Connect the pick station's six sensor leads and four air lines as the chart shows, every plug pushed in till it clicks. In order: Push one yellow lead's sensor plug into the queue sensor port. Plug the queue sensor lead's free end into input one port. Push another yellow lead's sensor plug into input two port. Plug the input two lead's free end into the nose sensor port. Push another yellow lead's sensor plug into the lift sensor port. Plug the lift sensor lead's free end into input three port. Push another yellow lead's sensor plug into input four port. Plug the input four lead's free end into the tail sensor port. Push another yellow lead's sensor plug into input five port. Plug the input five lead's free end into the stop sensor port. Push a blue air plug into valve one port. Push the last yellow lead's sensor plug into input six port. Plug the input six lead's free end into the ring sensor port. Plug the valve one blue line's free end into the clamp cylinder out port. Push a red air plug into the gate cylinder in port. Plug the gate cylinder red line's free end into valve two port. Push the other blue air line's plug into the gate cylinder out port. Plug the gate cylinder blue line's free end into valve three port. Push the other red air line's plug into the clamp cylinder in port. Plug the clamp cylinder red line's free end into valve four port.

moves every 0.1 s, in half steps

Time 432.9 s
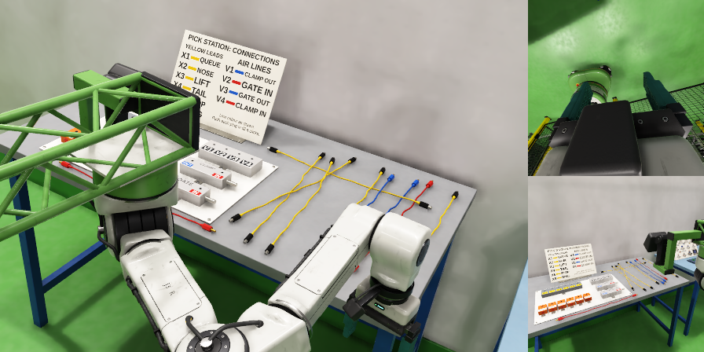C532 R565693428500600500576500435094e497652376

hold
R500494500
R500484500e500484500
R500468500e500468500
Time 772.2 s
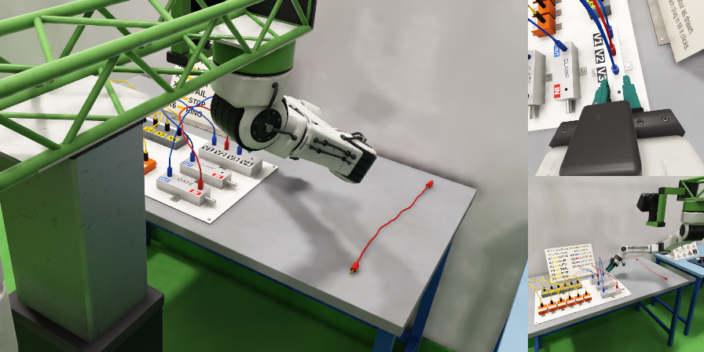C532 R510717646438568538552500585025e564664542

R564428455498504497500
R569424448495508491500
R569428436489514485500
R568434426483524480500e562444436
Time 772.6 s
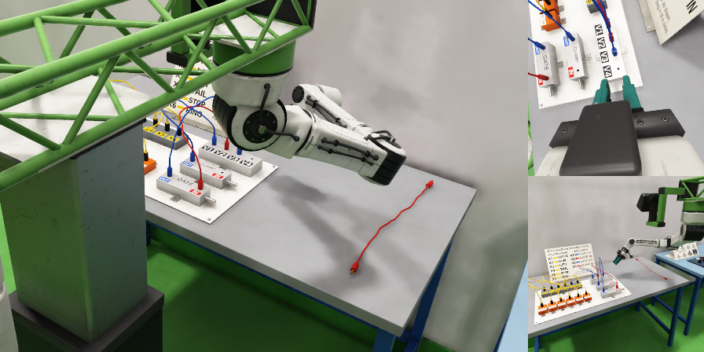C532 R525702634447575539559500581025e577656530

R565444413474534471500
R565454404466542466500
R564472400462548467500
R567488396460552470500
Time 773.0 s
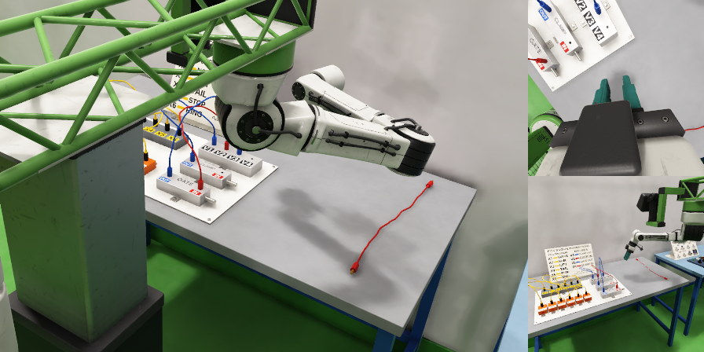C532 R537694617474591533579500562025e588643519

R567510396458556476500e522454473
R568528395456556480500e516464477
R568542395454558485500e511480475
R568546395454558490500e509490472
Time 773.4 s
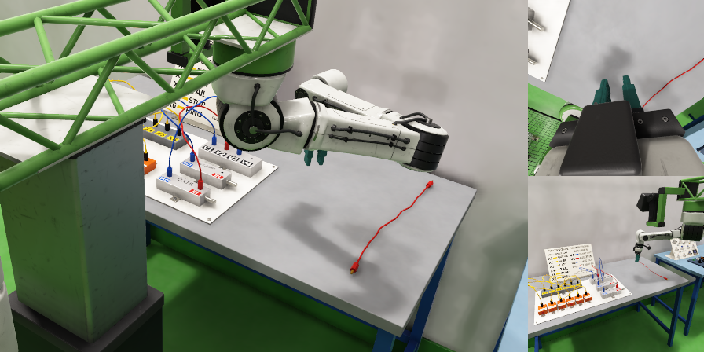C532 R553700592498600505598501519025e591636512

R571550396455558494500
R571550396453556499500
R572548398451556503500
R572546402449552509500e501506478
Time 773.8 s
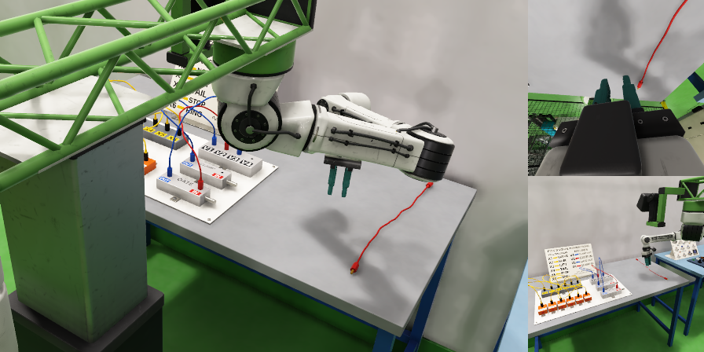C532 R568710570493596473598501478025e593637505

R573544406448548514500e499508491
R573540411448544519500e500500507
R565534425454538520500e500490523
R555526440462530518500e498490532
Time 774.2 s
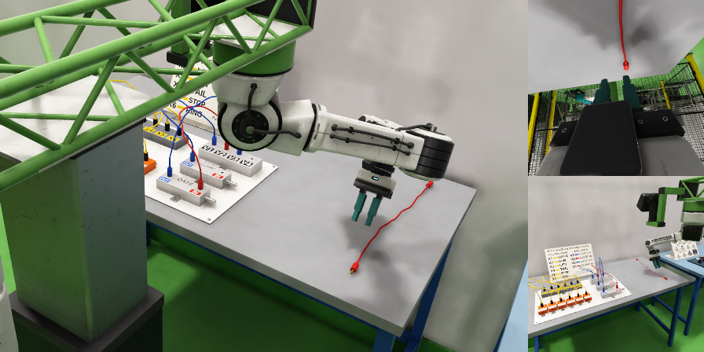C532 R583719553469579447586500450025e593637505

R539520456474520515500e497494530
R525514471483512510500e495500519
R512508484491506505500e497504511
hold
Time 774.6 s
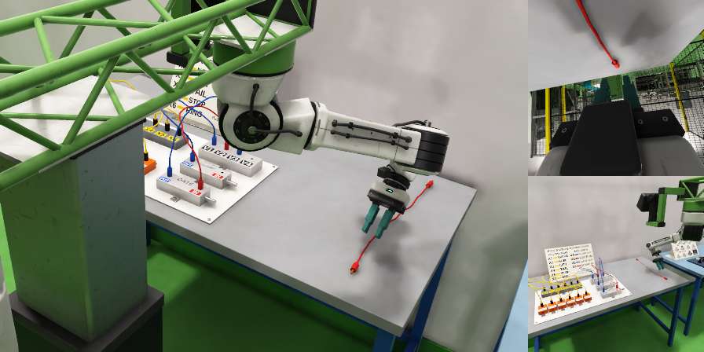C532 R587721547459570442582500443025e592637509

R501500497
hold
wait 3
R494504494500498500500
R489512485500496500500
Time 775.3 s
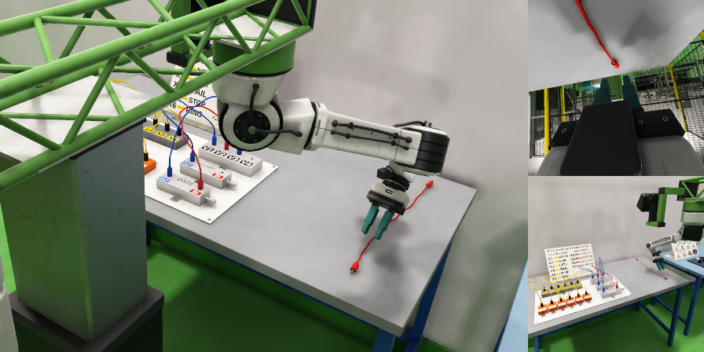C532 R587722546460570441583500444025e592637509

R480526470500490500500
R471536459502486499500
R466542453500484500500
R469544455500486500500
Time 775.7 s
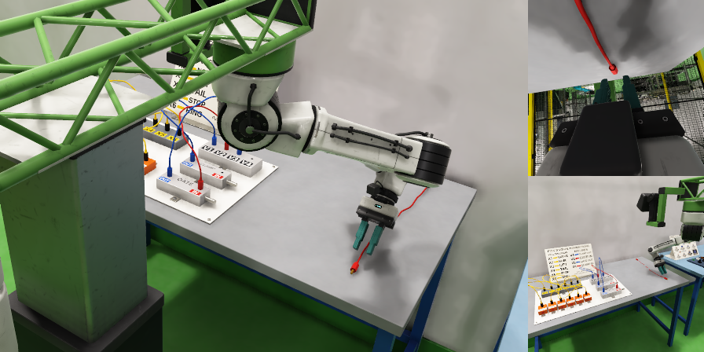C532 R582729539465570438587500451025e592641503

R476542467500490500500
R485532479500494500500
R491522489500496500500e498508504
R497512495
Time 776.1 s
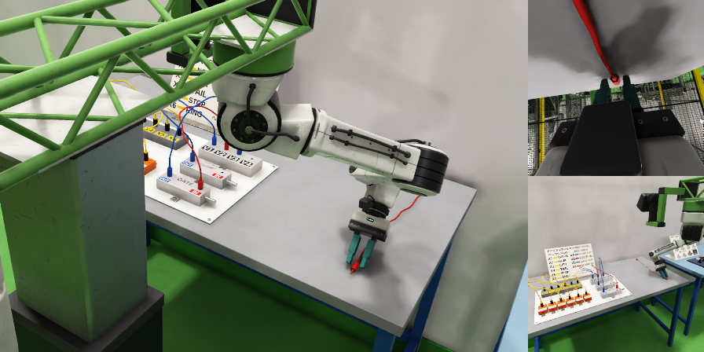C532 R578736534469570436590500456025e591644501

R500504500
R500502500
hold
hold
R500498500500500500474
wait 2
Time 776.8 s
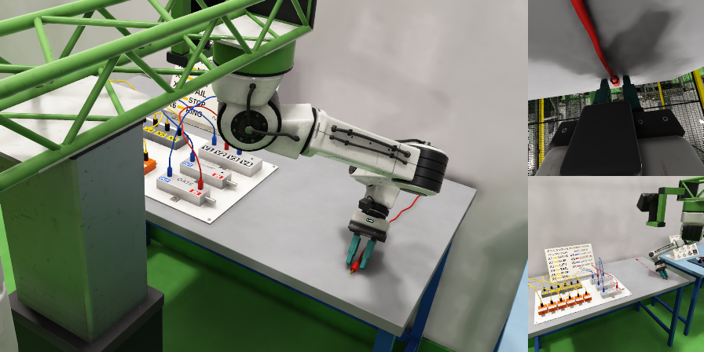C532 R578737534469570436590500456025e591644502

hold
hold
hold
hold
hold
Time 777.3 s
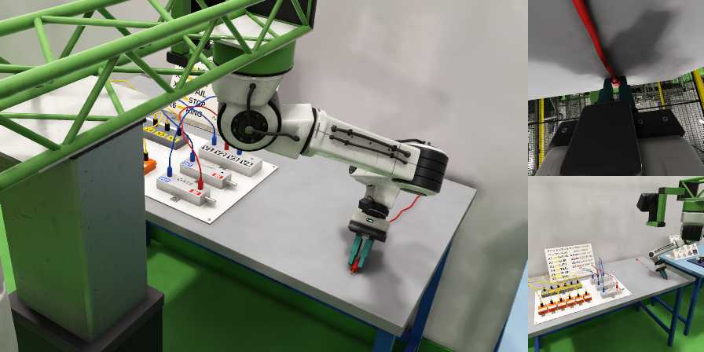C532 R578737534469570436590500456014e591644502

R501492502
R501484502
R496470505503498498500
R487460510507494496500
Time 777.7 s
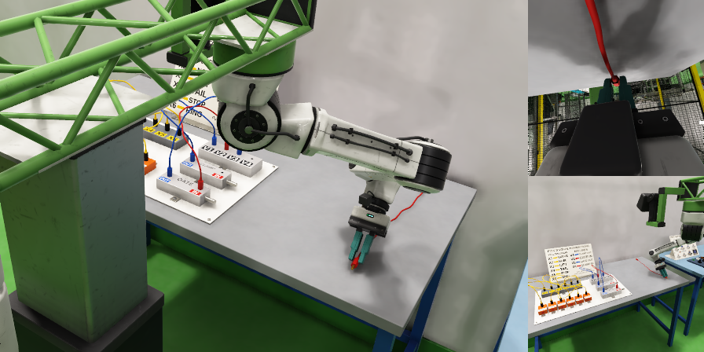C532 R577732535470572437590500457014e592642501

R472456516517486493500
R458458522526478489500
R437468527539468487500
R425478534549460488500
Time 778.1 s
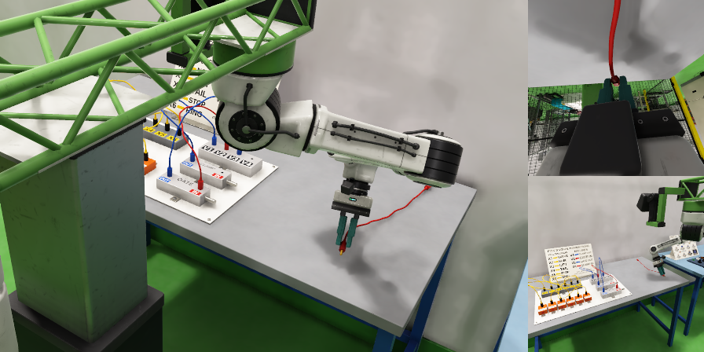C532 R567725540488587451597499476014e594635495

R422482548555456491500e503490473
R429480565558456496500e500500479
R442476587560458500500e497510483
R457474604560458504500e496518481
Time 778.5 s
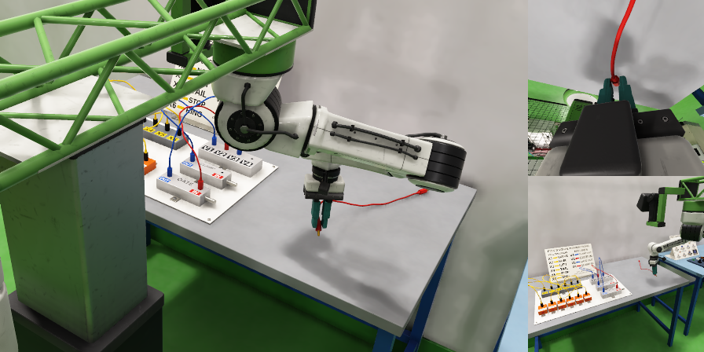C532 R553720555500600490600500507014e594635491

R468472620561456509500e494526482
R478470629561458513500e493528483
R480468632561458518500e492528486
R478468629559458521500e493528495
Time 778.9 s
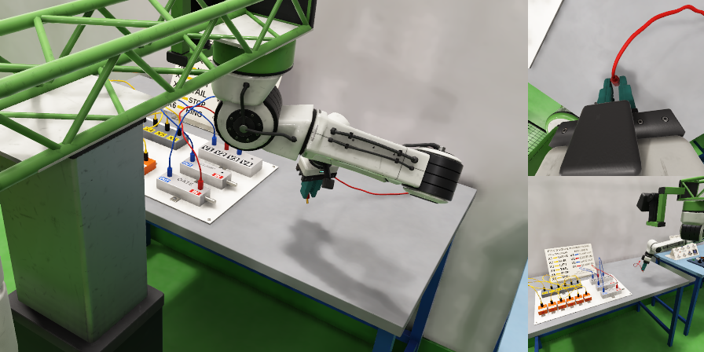C532 R547713582486594531592501539014e593640489

R466464617551458524500
R451460603542458524500
R431454584531460521500
R414452567523460519500
